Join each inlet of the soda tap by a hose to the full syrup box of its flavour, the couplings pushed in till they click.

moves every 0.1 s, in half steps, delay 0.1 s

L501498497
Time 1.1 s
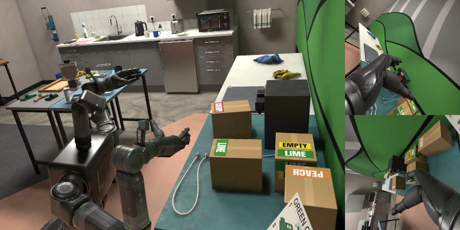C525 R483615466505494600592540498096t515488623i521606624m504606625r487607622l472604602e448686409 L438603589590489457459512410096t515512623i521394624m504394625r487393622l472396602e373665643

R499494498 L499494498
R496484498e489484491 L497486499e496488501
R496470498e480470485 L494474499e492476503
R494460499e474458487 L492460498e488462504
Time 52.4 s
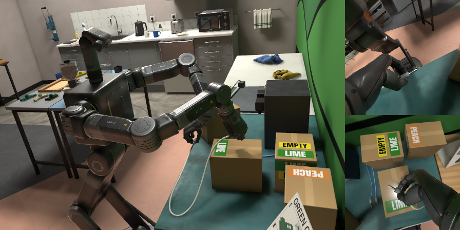C525 R545655516497579561555552435011t514531624i523557625m505557625r489543556l478542551e461622471 L502693578506599510596497474012t515469624i523441625m507442625r490457556l478458550e504609626

R454506507510508510500 L507422510505502494500e488448508
R428510511514512517500 L514426513505506489500
R410512514518516522500e468530454 L519430516503510486500
R399512516521518524500e463530450 L522444518500514483500
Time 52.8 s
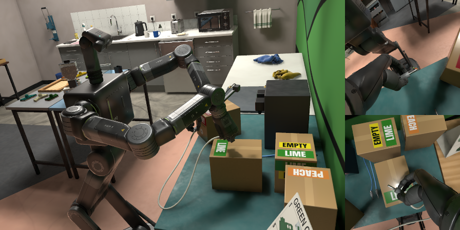C525 R534657519495574567546562436011t514531624i523557625m505558625r489543556l478542551e458625466 L505677581512598513595492471012t514469624i523441625m507442625r490457556l478458550e502598629

R396516518523520526500e459534451 L526460521497516482500
R397518520521520524500 L528470520496518483500
R400526521520520525500t504522492i499490496m500489496 L528476520496518483500
R412540520519524521500 L528478520496518483500t503477492i498512496m499511494
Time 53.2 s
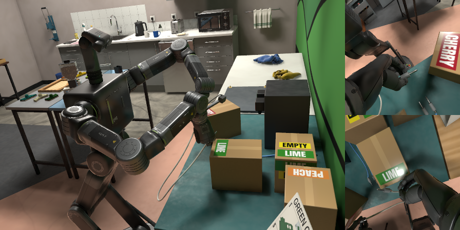C525 R513660523495562578525577441000t515544620i522553623m505549621r489543556l478542551e450633456 L511669585526596508589480460012t514469624i523442625m507441625r490457556l478458550e498592634

R423556519519528516500t500491504i501504502m501506504r501497510l501497509 L528480520496518483500
R453540513511520509500t499494504i501501502m501501503 L518486512498512489500
Rt499496504i500500502 Lt506478493m499513494
Rt500501502i500496501m501498501
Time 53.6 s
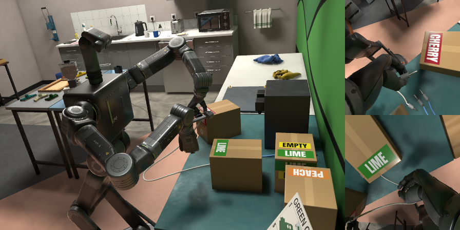C525 R500668527503553585509584447000t515539624i524555625m506552625r490540565l479539559e440642450 L517666588535594503582471452012t512468624i523442625m507441625r490457556l478458550e496589639

R500498500500500500500t500504500i500496500
Rt501510497i499494498m500495498r500500499l500501499
R496498501t502516494i498492496m499493496r500500497l501501498
Rt502521491i497490495m499490494l501500497
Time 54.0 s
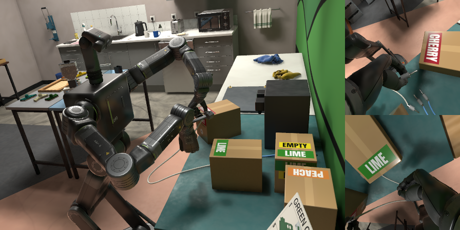C525 R501668527503553585508584447000t515542624i524550625m506550625r490540565l478539559e440642450 L517666588535594503583471452012t513469624i523442625m507441625r490457556l478458550e496589638

Rt503523489i497489495m499489494r500500497l501500497 Lt506477492
Rr500500497
Rt502521490m497490495l500500498
Rm497491495r500500497l500500498
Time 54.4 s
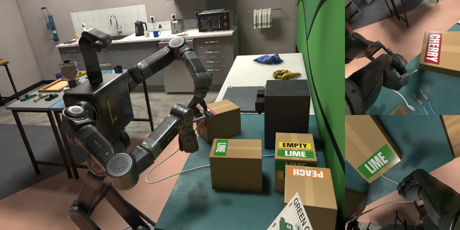C525 R501668527503553585508584447000t516544623i524550625m508549625r491540561l479539556e440642450 L517666588535594503583471452012t514469624i523442625m507442625r490457556l478458550e496589638

Rt502521490m498490494l500500498
Rr499500497l500501498
Rr499501498l500501498
hold
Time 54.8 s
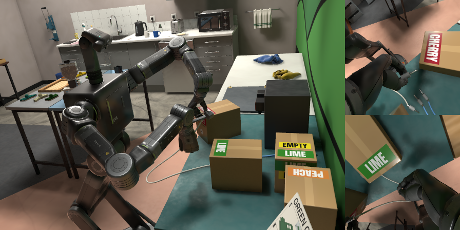C525 R501668527503553585508584447000t515546623i524550625m504547624r490540558l479540553e440642450 L517666588535594503583471452012t514469624i523442625m507442625r490457556l478458550e496589638

Rr500501499l500501499
Rr500501499l500501499
Rr500501499l500501499
Rr500501499
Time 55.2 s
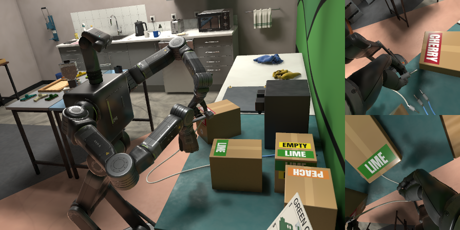C525 R501668527503553585508584447000t515546623i524550625m504547624r490541557l478541552e440642450 L517666588535594503583471452012t514469624i523442625m507442625r490457556l478458550e496589638

Rr500501499
Rr500502499
hold
hold
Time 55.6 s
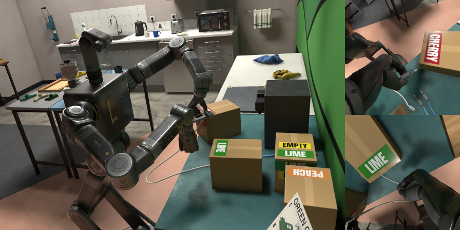C525 R501668527503553585508584447000t515546623i524550625m504547623r490543556l478542551e440642450 L517666588535594503583471452012t514469624i523442625m507442625r490457556l478458550e496589638

hold
hold
hold
hold
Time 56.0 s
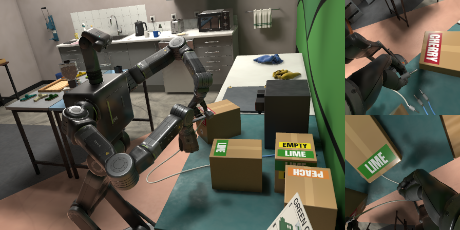C525 R501668527503553585508584447000t515546623i524550625m504547623r490543556l478542551e440642450 L517666588535594503583471452012t515469624i523442625m507442625r490457556l478458550e496589638

hold
hold
hold
hold
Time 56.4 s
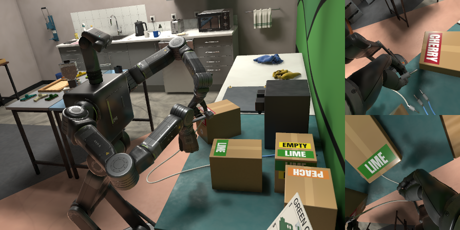C525 R501668527503553585508584447000t515546623i524550625m504547623r490543556l478542551e440642450 L517666588535594503583471452012t515469624i523442625m507442625r490457556l478458550e496589638

hold
hold
hold
hold
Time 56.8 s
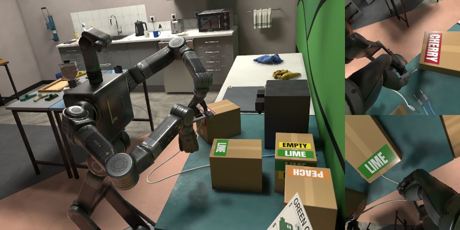C525 R501668527503553585508584447000t515546623i524550625m504547623r490543556l478542551e440642450 L517666588535594503582471452012t515469624i523442625m507443625r490457556l478458550e496589638

hold
hold
hold
hold
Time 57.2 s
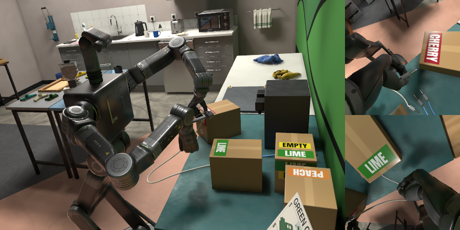C525 R501668527503553585508584447000t515546623i524550625m504547623r490543556l478542551e440642450 L517666588535594503583471452012t515469624i523442625m507443625r490457556l478458550e496589638

Lt504476491i499510496m498511494
hold
hold
hold
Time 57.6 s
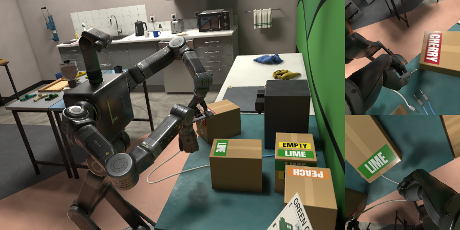C525 R501668527503553585508584447000t515546623i524550625m504547623r490543556l478542551e440642450 L517666588535594503583471452012t515469624i524442625m506442625r490457556l478458550e496589638

hold
hold
hold
hold
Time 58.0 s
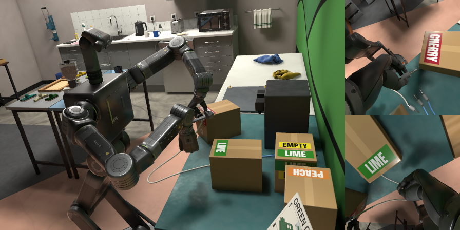C525 R501668527503553585508584447000t515546623i524550625m504547623r490543556l478542551e440642450 L517666588535594503583471452012t515469624i524442625m506442624r490457556l478458550e496589638

hold
Lm500510495
hold
hold
hold
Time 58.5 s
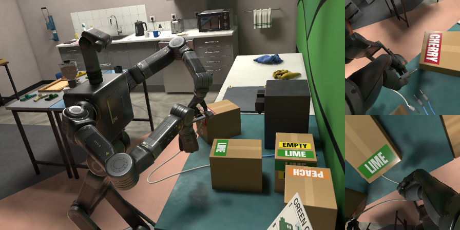C525 R501668527503553585508584447000t515546623i524550625m504547623r490543556l478542551e440642450 L517666588535594503583471452012t515469624i524442625m507442625r490457556l478458550e496589638

hold
hold
hold
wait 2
Lt503477492
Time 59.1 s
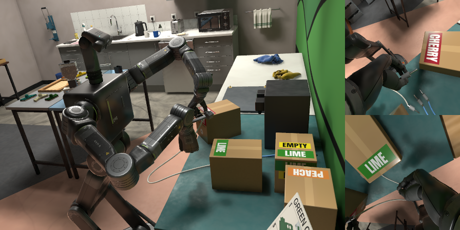C525 R501668527503553585508584447000t515546623i524550625m504547623r490543556l478542551e440642450 L517666588535594503583471452012t515469624i524442625m507442625r490457556l478458550e496589638

hold
hold
hold
hold
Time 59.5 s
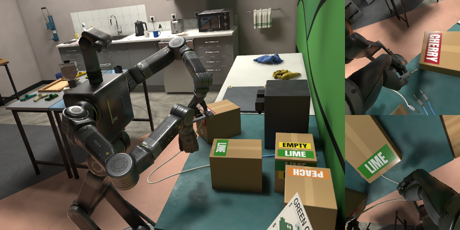C525 R501668527503553585508584447000t515546623i524550625m504547623r490543556l478542551e440642450 L517666588535594503583471452012t515469624i524442625m507442625r490457556l478458550e496589638

hold
hold
hold
hold
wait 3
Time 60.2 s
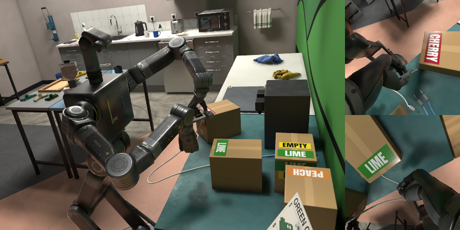C525 R501668527503553585508584447000t515546623i524550625m504547623r490543556l478542551e440642450 L517666588535594503583471452012t515469624i524442625m507442625r490457556l478458550e496589638

hold
hold
hold
hold
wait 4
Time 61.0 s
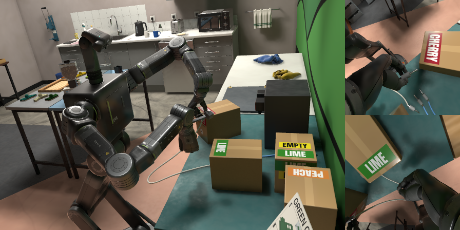C525 R501668527503553585508584447000t515546623i524550625m504547623r490543556l478542551e440642450 L517666588535594503583471452012t515469624i524442625m507442625r490457556l478458550e496589638

hold
hold
hold
hold
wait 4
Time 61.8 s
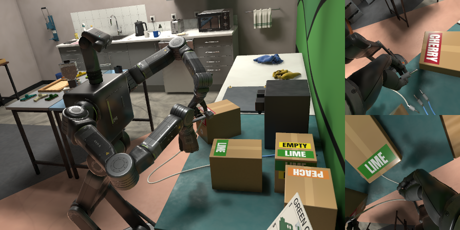C525 R501668527503553585508584447000t515546623i524550625m504547623r490543556l478542551e440642450 L517666588535594503583471452012t515469624i524442625m507442625r490457556l478458550e496589638

hold
hold
hold
hold
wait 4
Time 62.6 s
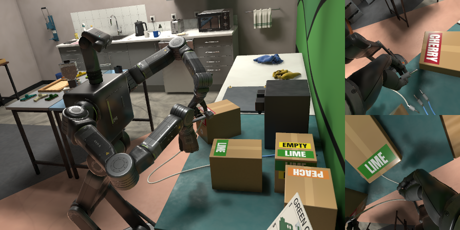C525 R501668527503553585508584447000t515546623i524550625m504547623r490543556l478542551e440642450 L517666588535594503583471452012t515469624i524442625m507442625r490457556l478458550e496589638

hold
hold
hold
hold
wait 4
